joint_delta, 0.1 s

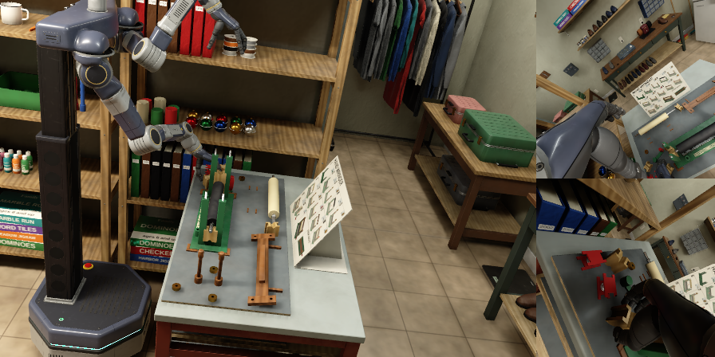R joints -23 36 -61 52 -9 -60 56, 456 131 45, 11 -23 -97, 90 43 0, 40, tips 15 20 124, 21 74 125, 4 75 125, -13 74 122, -28 76 109. L joints -60 98 34 80 -74 -111 -14, 482 18 636, 0 0 -100, -100 0 0, 96, tips 15 12 123, 21 -106 124, 4 -106 125, -13 -107 122, -28 -104 102. Torso joints 748. Base. Camera 579 -1859 1114, 6 89 -46, 99 1 14

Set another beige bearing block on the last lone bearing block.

R501499500500499502501494t500504500i500496500m500497500r500495500l500496500 B500500500
